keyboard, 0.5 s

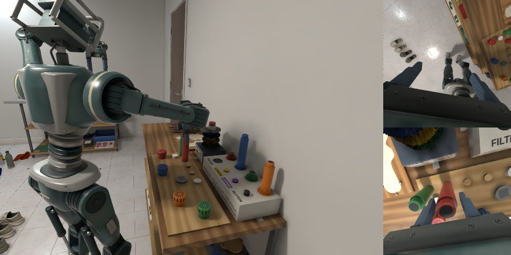R -13 444 1055, 7 100 2, 28 0 -96, 54. L -524 80 1142, 0 100 0, 90 0 -44, 110. Base. Camera 583, 2 32 95, 100 -5 0

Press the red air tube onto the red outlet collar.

R> r1 x28
